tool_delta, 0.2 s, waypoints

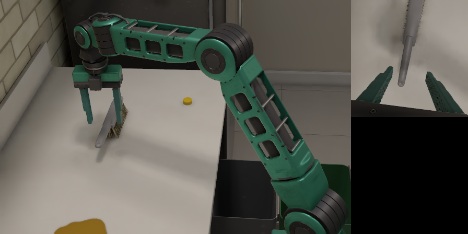R -258 957 1364, 1 100 -1, 100 -1 -10, 75. Camera 1083, -3 58 82, 100 6 0

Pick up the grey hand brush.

R500495500500501500500
